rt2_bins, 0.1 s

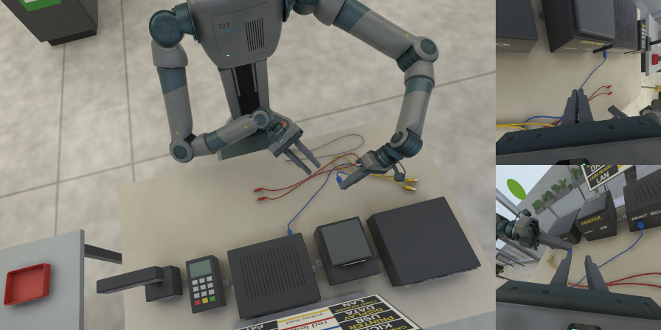R 561 135 998, 73 52 -44, 16 -76 -64, 33. L 644 229 963, 8 -63 -77, 1 -77 63, 3. Base. Camera 952 -88 2010, -42 0 -91, 22 97 -10

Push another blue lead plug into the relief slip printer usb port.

0 135 134 124 128 128 128 189 125 121 131 122 128 132 254 128 128 128
